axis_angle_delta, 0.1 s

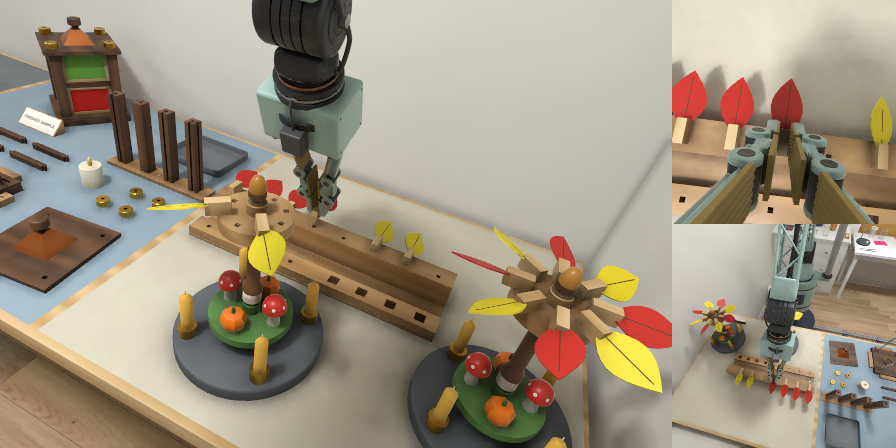R 897 8 104, 38 0 -93, 0 -100 0, 11. Camera 303 -232 512, 77 26 -58, 42 -90 15

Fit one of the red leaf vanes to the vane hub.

position: -0.4 0.0 2.7; rotation: 0.00 0.00 1.00 1.5; gripper: 0.0
